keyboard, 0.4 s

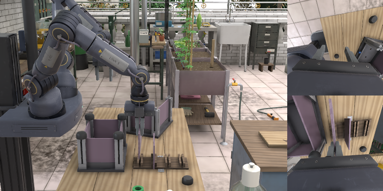R -14 529 1251, 0 100 0, 100 0 -4, 4. L -212 466 1840, 0 100 0, 97 0 -26, 66. Base. Camera 673, 0 29 96, 100 0 0

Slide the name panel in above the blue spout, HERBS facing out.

R> a6 r55 w72 e4 x4
